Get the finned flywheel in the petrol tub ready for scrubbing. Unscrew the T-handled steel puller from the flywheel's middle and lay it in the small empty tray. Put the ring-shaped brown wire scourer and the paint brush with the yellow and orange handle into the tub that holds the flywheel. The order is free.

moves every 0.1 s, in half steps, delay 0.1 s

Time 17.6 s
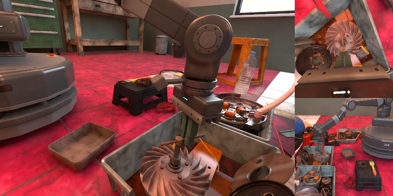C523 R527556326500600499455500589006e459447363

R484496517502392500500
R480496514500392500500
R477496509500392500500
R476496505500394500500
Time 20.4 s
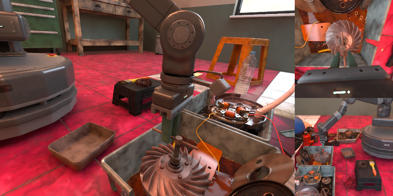C523 R516554327500600500440500420024e459433362

R498466500500536500500
R500478500500566500500
R500490500500594500500
R500496500500606500500
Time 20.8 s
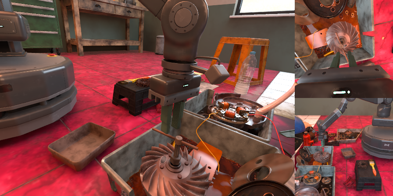C523 R516549327500600500415500447024e458427362

R500496500500608500500
R500496500500608500500
R500496500500610500500
R500496500500610500500
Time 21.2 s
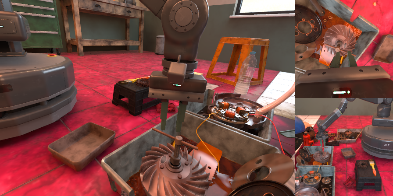C523 R516548327500600500403500525024e458427362

R498496500500608500500
R498496500500608500500
R500496500500610500500
R500496502500610500500
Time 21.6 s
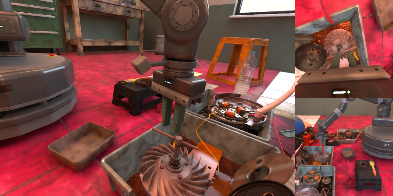C523 R516548327500600500451500587024e458426362

R500496502500608500500
R500496500500608500500
R498498500500604500500
R498506500500580500500
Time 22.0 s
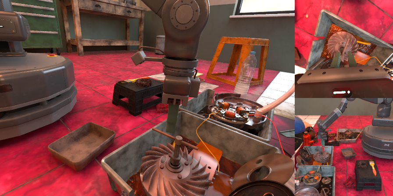C523 R517547327500600500530500595024e458426362

R500514500500552500500
R500524500500524500500
R500526500
R500522500
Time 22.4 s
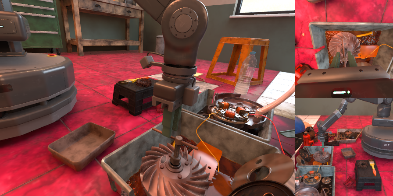C523 R516552327500600500559500581024e458429362

R500514500
R500506500
hold
hold
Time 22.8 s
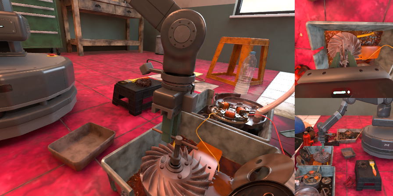C523 R516555327500600500559500581024e459433362

hold
R500496500500502500482
hold
hold
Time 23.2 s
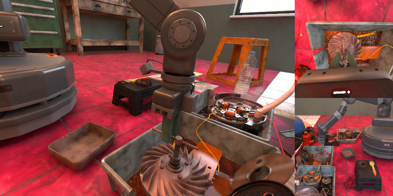C523 R516555327500600500560500580022e459433362

hold
hold
hold
R495498495500472498500
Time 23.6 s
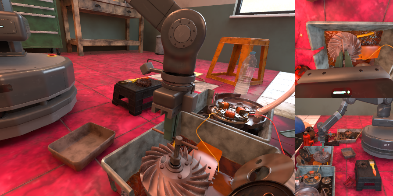C523 R516555327500600500560500580006e459433362

R492498490500444498500
R493498486500426500500
R494498482498418500500
R498498481498414500500
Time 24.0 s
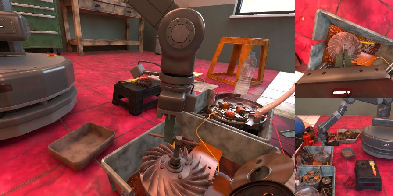C523 R515555325500600501521500598006e458432361

R500498482498416500500
R502498482500424500500
R503496486500436500500
R502494492498462500500
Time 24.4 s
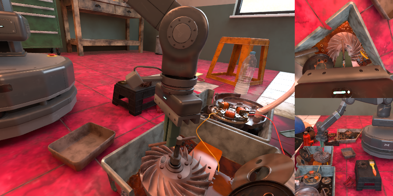C523 R516555321500600501462499593006e458434359

R501490496498486500500
hold
hold
hold
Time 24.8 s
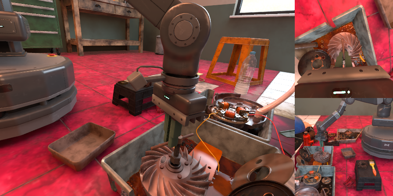C523 R516554320500600500452500588006e457434358

hold
hold
hold
hold
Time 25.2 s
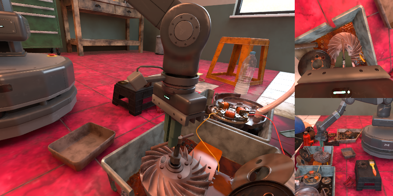C523 R516554320500600500452500588006e457434358

hold
R500482500
R495468503
R475460513502494502500
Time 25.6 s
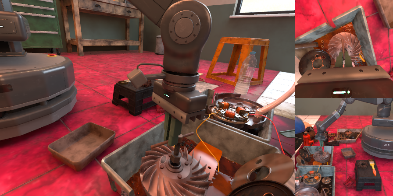C523 R516552320500600500452500588006e457433358

R449460525503490505500
R426474539505486507500
R410490545506482510500
R403500548508480510500
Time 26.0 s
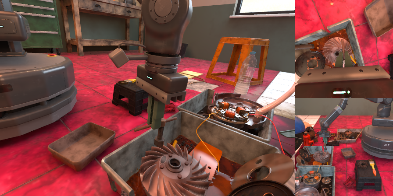C523 R503546327496600502445496583006e456419360

R404498546508480510500
R403498548508480510500
R405498548508482510500
R405500548510482508500
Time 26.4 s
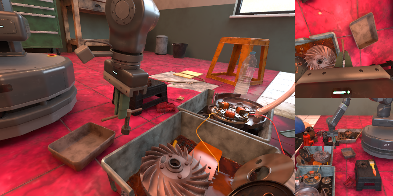C523 R482546337488599506434487574006e454409362

R405500548510480508500
R403498548510480508500
R406500546510482508500
R407510547510482508500
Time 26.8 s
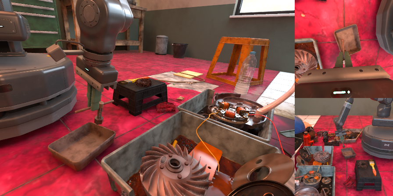C523 R462546347480597511425478562006e452402364

R414522544510480508500
R436544531510482508500
R461564518508484508500
R484558509507490506500
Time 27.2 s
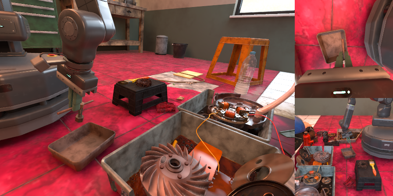C523 R446554355472595515419468550006e454406365

R495538503504494501500
R500516498502498500500
R500504500
R500498500
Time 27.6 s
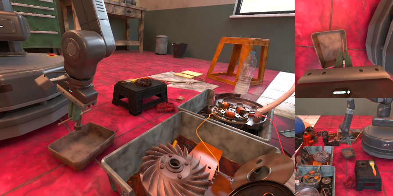C523 R444561355470594516418466545006e456415364

hold
hold
hold
hold
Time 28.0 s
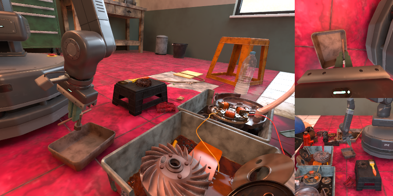C523 R444562355470594516418466545006e456416364

hold
hold
hold
hold
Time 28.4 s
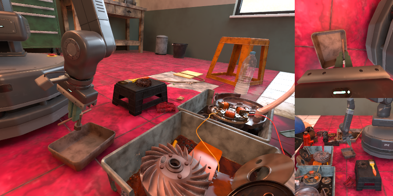C523 R444562355470594516418466545006e456416364

hold
hold
hold
hold
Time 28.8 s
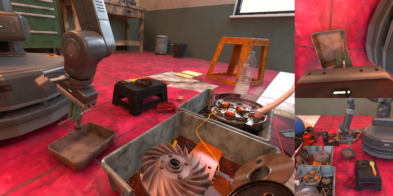C523 R444562355470594516418466545006e456415364

hold
hold
hold
hold
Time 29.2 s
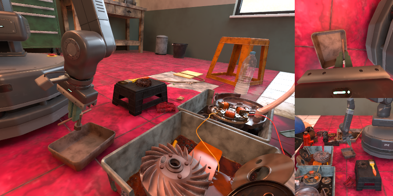C523 R444562355470594516418466545006e456415364

hold
hold
hold
hold
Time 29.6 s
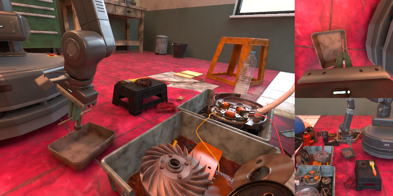C523 R444562355470594516418466545006e456416364

hold
hold
hold
hold
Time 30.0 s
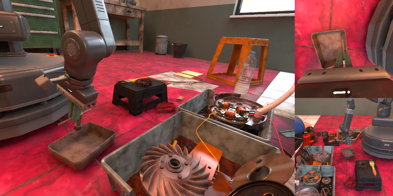C523 R444562355470594516418466545006e456416364

hold
hold
hold
hold
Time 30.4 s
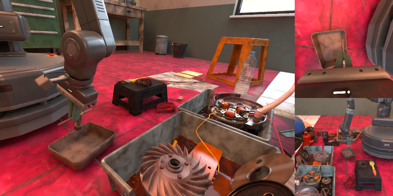C523 R444562355470594516418466545006e456416364

hold
hold
hold
hold
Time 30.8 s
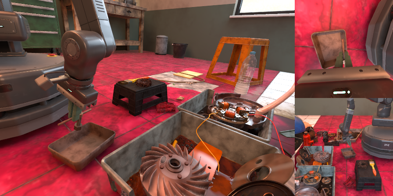C523 R444562355470594516418466545006e456416364

hold
hold
hold
hold
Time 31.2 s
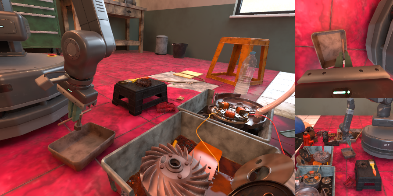C523 R444562355470594516418466545006e456416364

hold
hold
hold
hold
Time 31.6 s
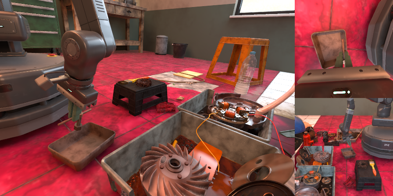C523 R444562355470594516418466545006e456416364

hold
hold
hold
hold
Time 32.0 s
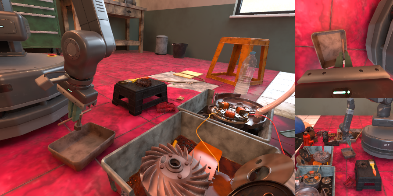C523 R444562355470594516418466545006e456416364

hold
hold
hold
hold
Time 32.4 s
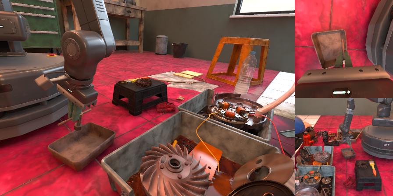C523 R444562355470594516418466545006e456416364

hold
hold
hold
hold
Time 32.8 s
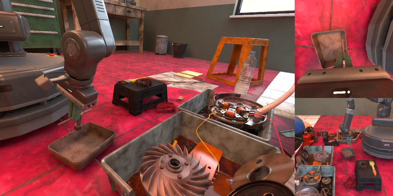C523 R444562355470594516418466545006e456416364

hold
hold
hold
hold
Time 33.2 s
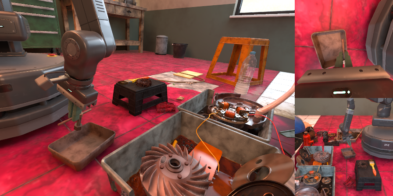C523 R444562355470594516418466545006e456416364

hold
hold
hold
hold
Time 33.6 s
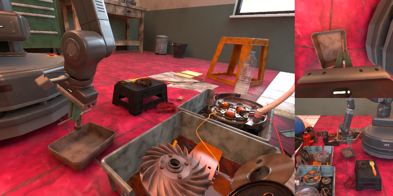C523 R444562355470594516418466545006e456416364

hold
hold
hold
hold
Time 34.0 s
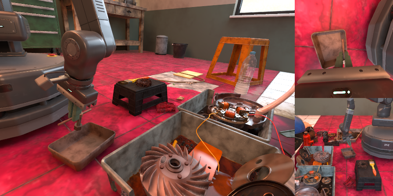C523 R444562355470594516418466545006e456416364

hold
hold
hold
hold
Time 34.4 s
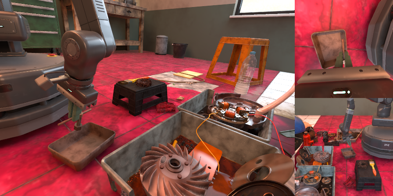C523 R444562355470594516418466545006e456416364

hold
hold
hold
hold
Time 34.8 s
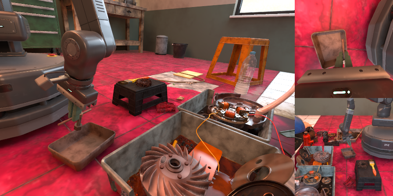C523 R444562355470594516418466545006e456416364

hold
hold
hold
hold
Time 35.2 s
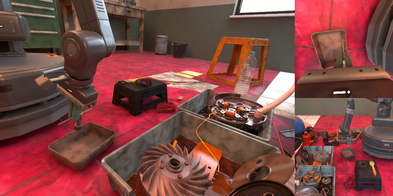C523 R444562355470594516418466545006e456416364

hold
hold
hold
hold
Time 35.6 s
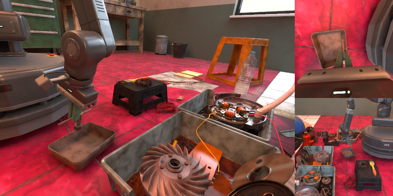C523 R444562355470594516418466545006e456416364

hold
hold
hold
hold
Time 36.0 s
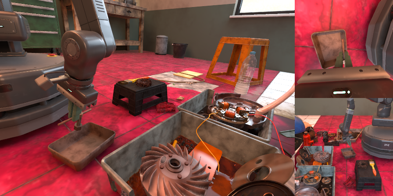C523 R444562355470594516418466545006e456416364

hold
hold
hold
hold
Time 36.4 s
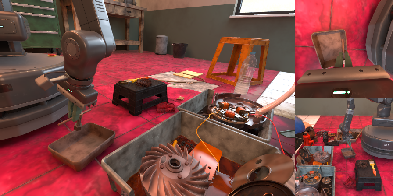C523 R444562355470594516418466545006e456416364

hold
hold
hold
hold
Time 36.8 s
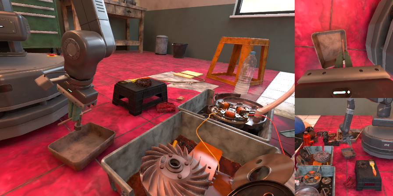C523 R444562355470594516418466545006e456416364

hold
hold
hold
hold
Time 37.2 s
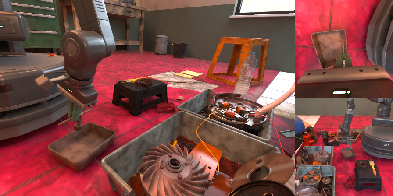C523 R444562355470594516418466545006e456416364

R500514498
R501532496
R501550496500498500500
R503556497500498498500
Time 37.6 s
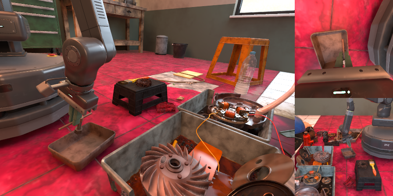C523 R445566355470594516418466545006e457419364

R510548494
R517532489497500495500
R526520485496500491500
R530522484494500488497
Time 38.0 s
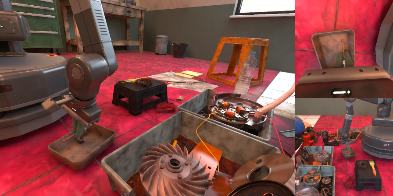C523 R447575353472595515417468545007e458429363

R530528486494500488500
R525534487492500488505
R519538490492500488500
R514542493492500488500
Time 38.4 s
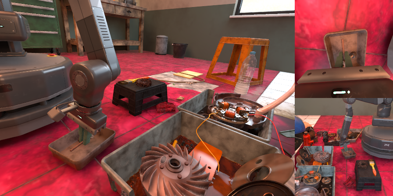C523 R454581349479597512414476546007e459432362

R507540497492500488500
R504530499494500490500
R500516498
R500506500498500498500
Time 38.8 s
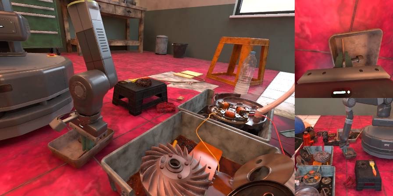C523 R455588349486599508413484547007e459439363

R500500500
hold
R500500500498500498511
hold
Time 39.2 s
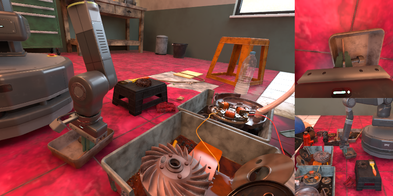C523 R455589349487599508413485547006e459440363

R500500500500500500500
hold
hold
hold
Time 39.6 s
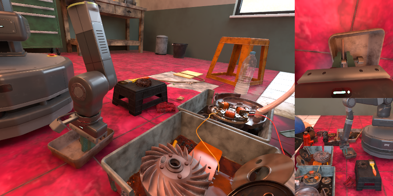C523 R455589349487599507413485547017e459440363

hold
hold
hold
hold
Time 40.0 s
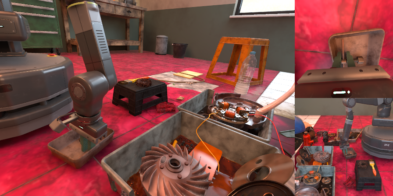C523 R455589349487599507413485547017e459440363

hold
hold
hold
hold
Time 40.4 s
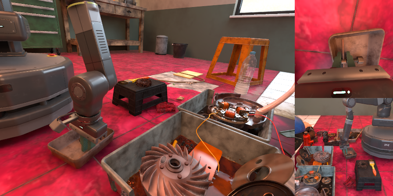C523 R455589349487599507413485547017e459440363

hold
hold
hold
hold
